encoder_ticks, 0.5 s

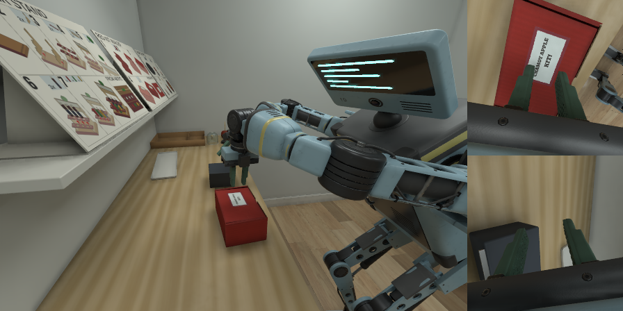R joints 147 56 -108 110 -109 50 -45, 635 -243 158, 70 23 -68, 64 22 73, 45. L joints 136 2 -87 61 -82 93 -17, 599 -29 151, 6 -8 -99, -97 -24 -4, 28. Torso joints 300. Base. Camera 663 584 478, -8 -93 -35, -100 9 -1
3725,2688,816,3301,805,2615,1540,45,3594,2071,1059,2738,1117,3107,1857,28,300,0,0,2048

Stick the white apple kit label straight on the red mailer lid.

3721,2687,814,3301,800,2612,1543,45,3571,2345,1124,3088,1079,2988,2106,45,303,0,0,2048
